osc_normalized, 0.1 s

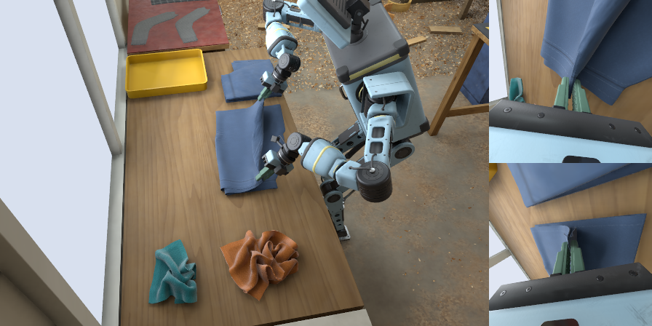R 441 -96 75, 54 5 -84, -84 -6 -54, 4. L 486 346 58, 65 9 -75, -74 -12 -66, 8. Base. Camera 604 1267 1198, -4 -66 -75, -100 6 0

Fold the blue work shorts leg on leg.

[-0.058, -0.005, -0.046, 0.001, -0.011, -0.006, 0.89, -0.027, -0.005, -0.027, 0.000, 0.000, 0.000, 0.92, 0.000, 0.000, 0.000]
